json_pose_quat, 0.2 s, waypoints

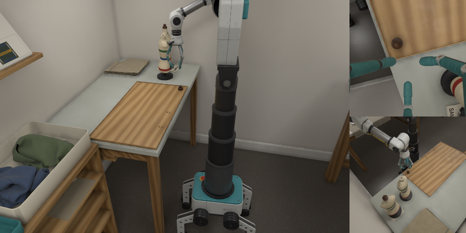R 307 -482 966, 0 -1 -100, 62 -79 0, 46, tips 0 -30 200, 26 15 199, -25 15 200. Base. Camera 44 1159 1652, 15 -83 -55, -99 -16 -3
{"arm": {"position": [0.307, -0.482, 0.966], "rotation": [0.002, 0.945, 0.328, -0.003], "gripper": 0.046, "thumb": [0.000, -0.030, 0.200], "index": [0.026, 0.015, 0.199], "middle": [-0.025, 0.015, 0.200]}, "base": [0.000, 0.000, 0.000]}

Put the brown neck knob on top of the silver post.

{"arm": {"position": [0.292, -0.460, 0.900], "rotation": [0.002, 0.932, 0.362, 0.001], "middle": [-0.026, 0.015, 0.200]}}
